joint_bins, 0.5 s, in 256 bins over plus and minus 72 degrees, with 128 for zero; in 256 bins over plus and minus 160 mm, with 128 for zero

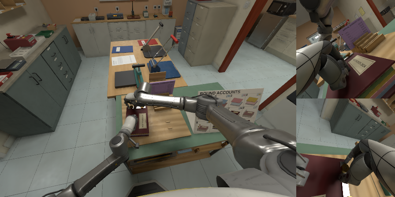R joints 51 27 -68 87 48 -47 15, 656 21 940, 0 0 -100, 57 82 0, 21, tips 14 24 134, 16 77 135, 6 47 80, -11 43 71. L joints 8 22 -56 98 -49 -35 74, 536 -5 929, 53 -24 -81, -74 33 -58, 0, tips 22 -48 87, 19 -49 133, 7 -47 80, -11 -43 71. Torso joints 906. Base. Head -10 48. Camera 131 -14 1603, 66 -12 -74, -17 -98 0

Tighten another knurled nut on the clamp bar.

141 127 124 112 183 129 58 10 129 136 126 129 120 126 128 128 126 128 128 126 128 128 128 127 128 128 128 0 128 128 128 127 126 129 128 128 128 128 128 128 128 128 128 128 128 128
